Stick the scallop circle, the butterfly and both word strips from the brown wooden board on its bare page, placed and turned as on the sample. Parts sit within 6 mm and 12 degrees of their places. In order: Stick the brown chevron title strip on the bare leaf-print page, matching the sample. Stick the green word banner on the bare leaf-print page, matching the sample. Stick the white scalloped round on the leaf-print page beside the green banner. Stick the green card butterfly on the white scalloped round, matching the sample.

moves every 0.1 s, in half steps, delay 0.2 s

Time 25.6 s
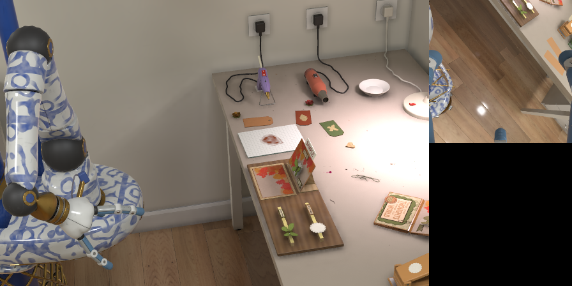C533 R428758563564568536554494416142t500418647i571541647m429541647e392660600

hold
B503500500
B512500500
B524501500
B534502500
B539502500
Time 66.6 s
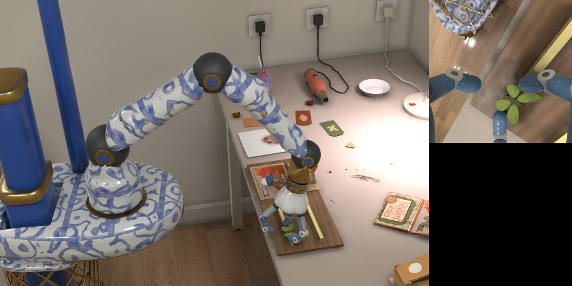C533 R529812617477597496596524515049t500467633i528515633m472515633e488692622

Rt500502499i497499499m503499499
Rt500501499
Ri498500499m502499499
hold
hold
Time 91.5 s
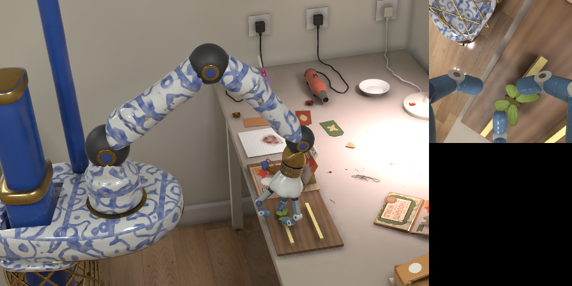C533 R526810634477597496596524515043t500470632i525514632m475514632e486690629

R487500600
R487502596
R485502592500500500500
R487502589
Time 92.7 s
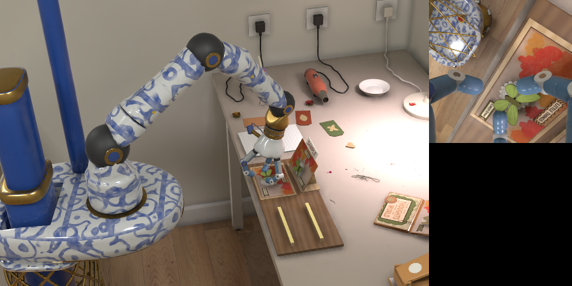C533 R519811680476597497596525514043t500470632i525514632m475514632e483694653

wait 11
R502508499500502500500
R502516499
R502518499500502500500
R502512499
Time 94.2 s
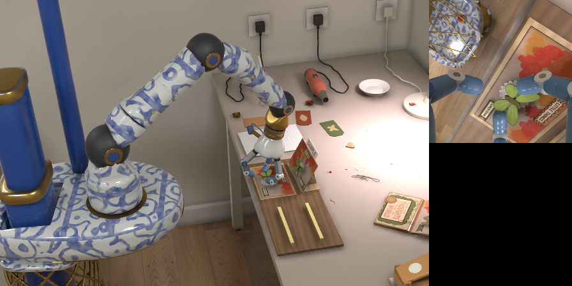C533 R519812680476597497596525514043t500470632i525514632m475514632e483694653

R500506500
hold
Ri499500500m500501500
Rt500498501i502502501m499502501
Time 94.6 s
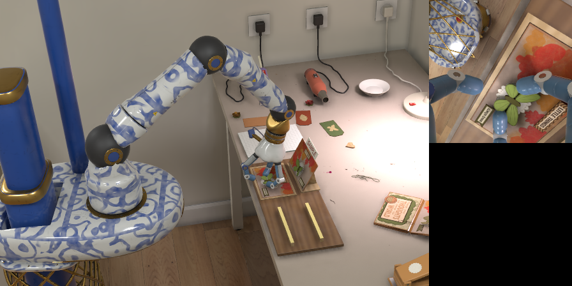C533 R519814680476597497596525513043t500470632i525514632m475514632e485696653

Ri503502501m497502501
Ri503503501m497502501
Rt500499501m498501501
hold
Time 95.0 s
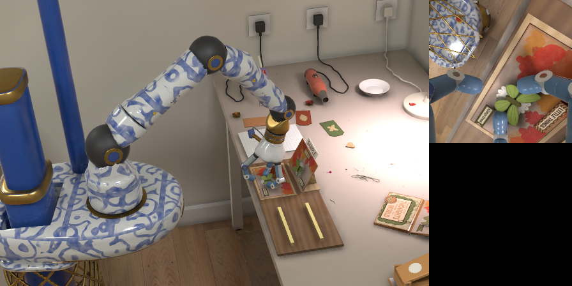C533 R519814680476597497596525513046t500469633i526515633m473515632e485696653

R500498500i501500500
R500490500
R502482499499500498500
R510484501500500493500
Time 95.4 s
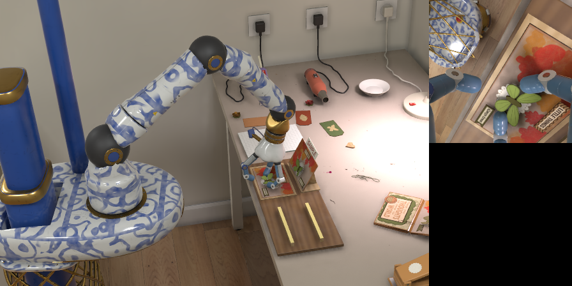C533 R519814680476597497596525513049t500468634i528517633m472516633e484696653

R520490502501500486500
R534496503503498477500
R542498505503498470500
R538498505504498472500
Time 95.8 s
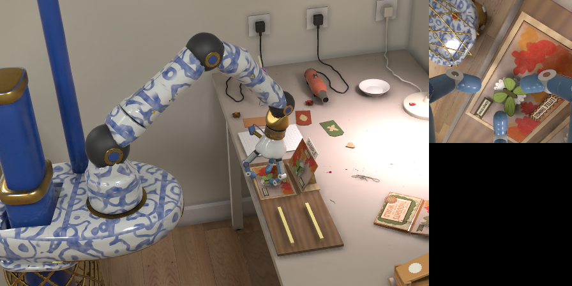C533 R522811680481598497597519513049t500468634i529516633m472516633e483693653

R530500503503498477500
R517508502502500487500
R507516500
R502520499
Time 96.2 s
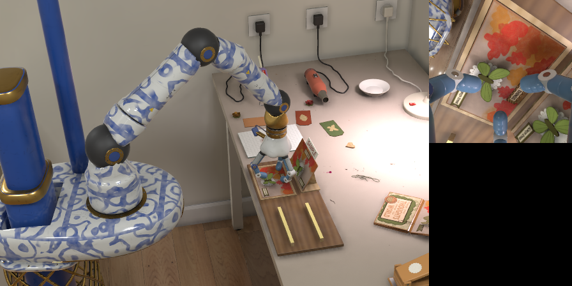C533 R530811681499600500599501515050t500468634i529516633m472516633e480691654

R500518500
R500510500
hold
Rt500499502
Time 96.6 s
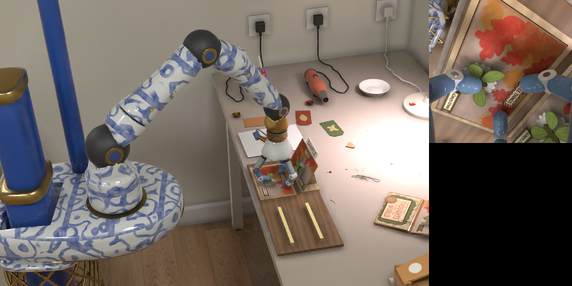C533 R531815682501600500599499515049t500468632i529516633m472516633e481693655

hold
R500504500t500498503
R500492500
R499476498
R495450496501500497500
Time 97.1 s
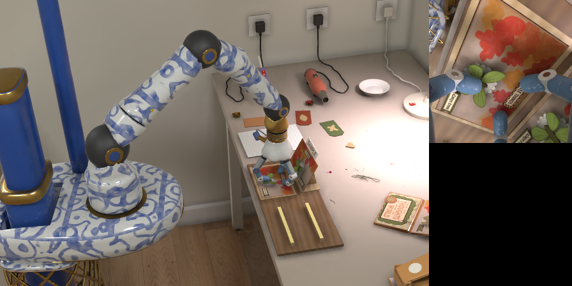C533 R531815682501600500599499515049t500468632i529516633m472516633e481693655

R491434493503500494500t500499501i502501503m498502503
R489438493507500484500t500495506i507504510m493504510
R489448493511500475500t500489511i511507513m489507513
R489450493515500470500t500485510i514508510m486508510
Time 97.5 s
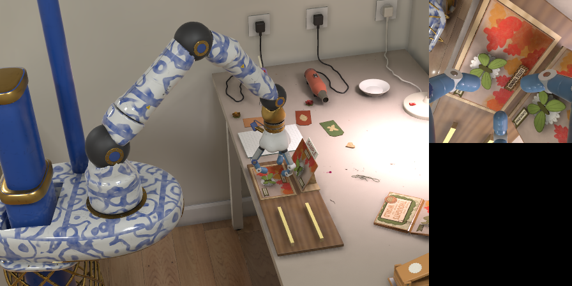C533 R530804681505600502599494514052t500466635i530517635m470517635e477686653

R489446493515498470500t500487506i511506505m489506505
R487444494514498469500
R487446494514500469500i503502500
R487448494515500470500
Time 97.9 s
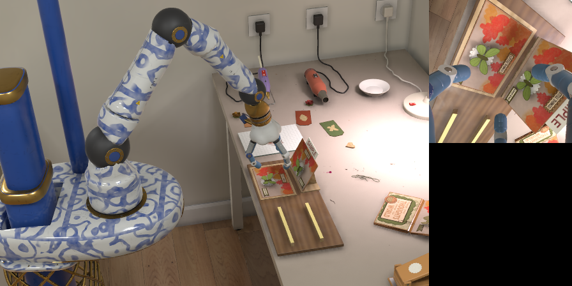C533 R528792680526596513595472514085t500450646i544525647m456525647e465673647

R489450493515500470500t500498500
R491458493512500477500
R492472495507500484500
R496486498504500491500
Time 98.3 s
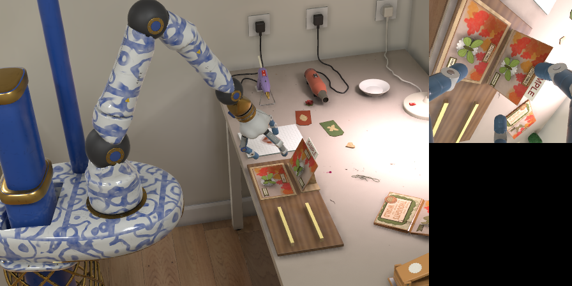C533 R526781678547585524586450509090t500448647i546527647m454526647e452665641

hold
hold
hold
hold
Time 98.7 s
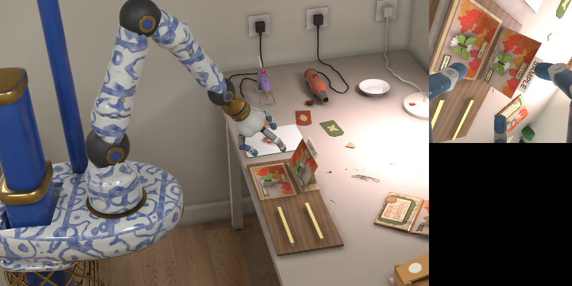C533 R525778678551582526583445508090t500447647i546527647m454526647e447663640

hold
hold
hold
hold
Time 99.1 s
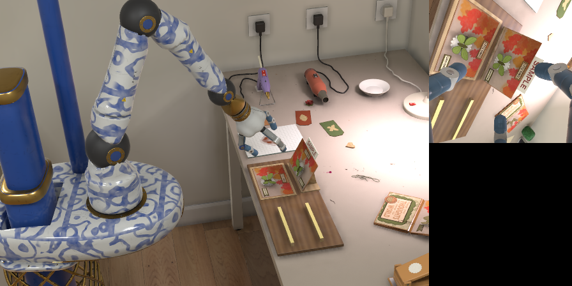C533 R525778678551582526583445508090t500447647i546527647m454526647e448663640

hold
hold
hold
hold
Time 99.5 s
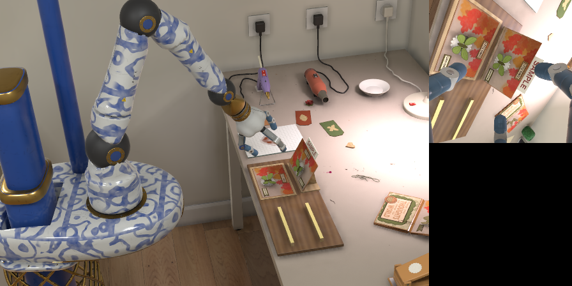C533 R525778678551582526583445508090t500447647i546527647m454526647e448663640

done
